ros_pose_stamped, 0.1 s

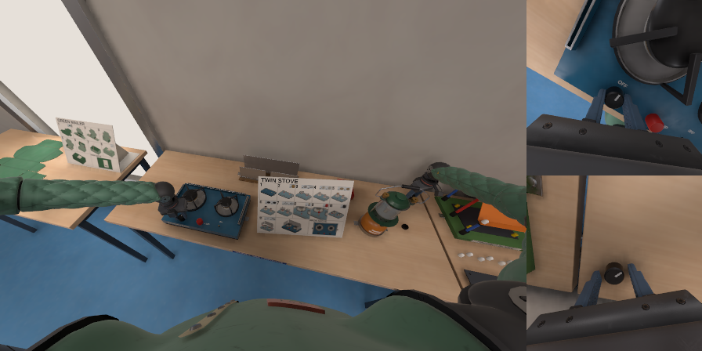R 660 -904 17, -1 0 -100, -18 98 0, 48. L 583 370 70, 0 -1 -100, 11 -99 1, 31. Base. Head -4 49. Camera 141 -8 860, 65 -4 -76, -7 -100 0
right_pose: {position: {x: 0.6603, y: -0.9043, z: 0.0167}, orientation: {x: 0.088, y: -0.996, z: -0.001, w: 0.003}}
right_gripper: {position: 0.0478}
left_pose: {position: {x: 0.5834, y: 0.3701, z: 0.0701}, orientation: {x: 0.998, y: 0.057, z: -0.001, w: 0.003}}
left_gripper: {position: 0.0307}
base: {forward: 0.0000, left: 0.0000, turn_left: 0.000}
head: {pan: -0.068, tilt: 0.848}

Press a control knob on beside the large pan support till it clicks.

right_pose: {position: {x: 0.6597, y: -0.9042, z: 0.0161}, orientation: {x: 0.088, y: -0.996, z: -0.001, w: 0.003}}
right_gripper: {position: 0.0078}
left_pose: {position: {x: 0.5836, y: 0.3703, z: 0.0710}, orientation: {x: 0.998, y: 0.057, z: 0.003, w: 0.003}}
left_gripper: {position: 0.0447}
